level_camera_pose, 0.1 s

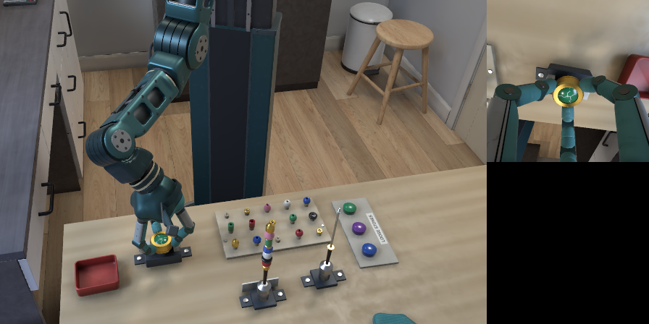R -136 780 653, 0 100 0, -99 0 11, 37, tips 0 -26 151, 23 13 151, -24 14 151. Base. Camera 835, 2 66 75, 100 -3 0
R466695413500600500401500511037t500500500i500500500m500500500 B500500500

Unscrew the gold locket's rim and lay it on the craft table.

R466695413500600500406500466023t500521490i474485485m527484484
